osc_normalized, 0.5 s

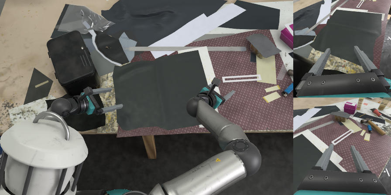R 506 -486 856, 61 -59 -54, -70 -71 -1, 57. L 471 -40 855, 45 -67 -59, -84 -55 -1, 80. Camera 4 -250 1788, 45 7 -89, 2 -100 -7

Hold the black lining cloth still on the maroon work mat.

[0.019, -0.018, -0.070, -0.008, -0.015, -0.037, -0.43, 0.008, -0.011, -0.043, -0.015, -0.003, 0.038, -1.00]
